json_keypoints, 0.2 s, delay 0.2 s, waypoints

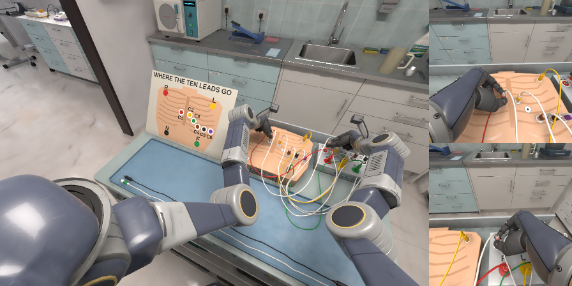R 787 -159 86, 19 55 -81, 94 -33 -1, 0, tips 15 36 124, 16 58 125, 7 45 65, -10 43 58, -22 41 52. L 729 77 90, 15 -56 -81, -96 -26 1, 0, tips 15 -36 125, 16 -58 126, 7 -44 65, -10 -42 58, -21 -41 52. Base. Camera 108 36 618, 63 31 -71, 45 -90 0
{"right": {"points": [764.1, -225.0, 183.4, 776.9, -155.5, 85.9, 796.1, -162.3, 85.7], "thumb": [14.9, 35.8, 124.4], "index": [16.2, 57.8, 124.9], "middle": [6.6, 44.6, 65.2], "ring": [-10.5, 42.6, 57.8], "little": [-21.7, 41.3, 52.4]}, "left": {"points": [710.7, 144.4, 187.4, 718.9, 74.2, 89.9, 738.2, 79.5, 89.8], "thumb": [14.8, -36.2, 124.7], "index": [15.7, -57.7, 126.1], "middle": [6.5, -44.1, 64.7], "ring": [-9.7, -41.9, 57.6], "little": [-21.2, -41.3, 52.3]}, "base": [0.0, 0.0, 0.000]}

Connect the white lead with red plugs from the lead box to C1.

{"right": {"points": [763.9, -225.1, 177.1, 776.8, -155.6, 79.6, 795.7, -162.3, 79.4], "thumb": [15.8, 42.3, 121.8], "index": [17.0, 52.0, 123.0], "middle": [6.6, 44.6, 65.4], "ring": [-9.9, 42.9, 56.5], "little": [-21.1, 40.9, 52.0]}, "left": {"points": [709.7, 142.7, 182.0, 718.4, 73.7, 83.7, 737.7, 78.9, 83.7], "thumb": [15.9, -44.4, 122.4], "index": [16.9, -49.9, 123.7], "middle": [6.5, -44.1, 64.8], "ring": [-9.8, -42.2, 56.8], "little": [-21.3, -41.1, 51.7]}, "base": [0.0, -0.2, 0.000]}
